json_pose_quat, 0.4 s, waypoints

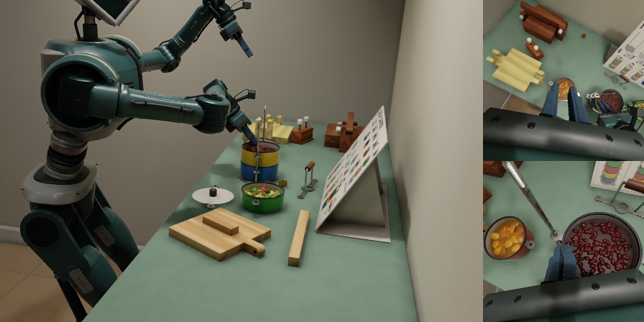R 490 176 108, 61 17 -77, 27 -96 1, 4. L 476 380 357, 59 0 -80, 0 -100 0, 17. Base. Camera 348 -1437 590, 6 94 -32, 100 -5 4
{"right": {"position": [0.490, 0.176, 0.108], "rotation": [0.042, -0.933, -0.132, -0.333], "gripper": 0.004}, "left": {"position": [0.476, 0.380, 0.357], "rotation": [0.001, -0.950, 0.000, -0.313], "gripper": 0.017}, "base": [0.000, 0.000, 0.000]}

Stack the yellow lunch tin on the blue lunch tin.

{"right": {"position": [0.489, 0.176, 0.107], "rotation": [0.042, -0.933, -0.131, -0.333], "gripper": 0.016}, "left": {"position": [0.475, 0.380, 0.358]}}
